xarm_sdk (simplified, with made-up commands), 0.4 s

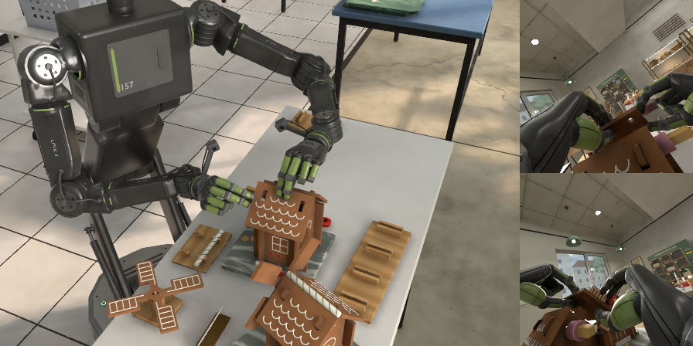R 547 9 190, 90 42 -8, 35 -61 71, 24, tips 15 27 125, 24 66 125, 6 66 125, -10 40 66, -22 39 60. L 597 65 213, 37 -68 -63, -33 54 -77, 1, tips 15 -39 125, 23 -55 126, 5 -55 125, -10 -42 56, -22 -41 51. Base. Camera 1309 -518 954, -65 47 -60, 59 81 0
right.set_servo_cartesian([547.0, 8.6, 189.7, 96.5, -44.4, 110.5])
right.set_gripper_position(212)
right.move_thumb(15.2, 27.3, 124.6)
right.move_index(23.5, 66.2, 125.1)
right.move_middle(6.0, 66.3, 125.0)
right.move_ring(-9.9, 40.1, 66.0)
right.move_little(-21.5, 39.3, 59.5)
left.set_servo_cartesian([596.6, 65.4, 212.6, -129.3, -1.6, -150.1])
left.set_gripper_position(11)
left.move_thumb(14.6, -38.6, 124.8)
left.move_index(23.4, -54.5, 126.0)
left.move_middle(5.5, -55.2, 125.3)
left.move_ring(-9.9, -42.5, 56.1)
left.move_little(-21.8, -41.3, 50.9)
base.move(0.0, 0.0, 0.0)

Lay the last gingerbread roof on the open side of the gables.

right.set_servo_cartesian([555.9, 13.7, 189.0, 96.6, -44.4, 110.0])
right.set_gripper_position(216)
right.move_thumb(15.3, 27.3, 124.6)
right.move_ring(-9.9, 40.0, 66.1)
right.move_little(-21.1, 38.7, 58.9)
left.set_servo_cartesian([596.6, 66.3, 213.5, -129.3, -1.6, -150.1])
left.set_gripper_position(0)
left.move_thumb(18.0, -63.6, 114.6)
left.move_index(20.5, -40.3, 120.0)
left.move_middle(5.1, -44.1, 119.8)
left.move_ring(-10.1, -42.7, 56.0)
left.move_little(-21.0, -40.5, 51.3)
base.move(-0.3, 0.0, 0.0)
